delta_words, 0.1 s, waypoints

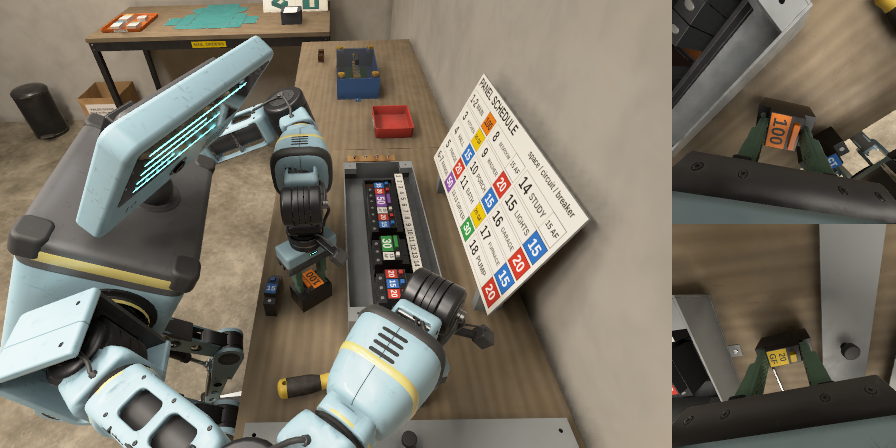R 120 642 316, 1 100 1, 9 1 -100, 43. L -70 643 520, 0 100 1, -81 0 -59, 43. Base. Camera 1565, -2 68 73, 100 2 0

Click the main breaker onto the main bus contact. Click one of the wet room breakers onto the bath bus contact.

R left 1 up 6 away 1 tipaway 0 close 11 L up 8 tipaway 0 close 11 B500500500
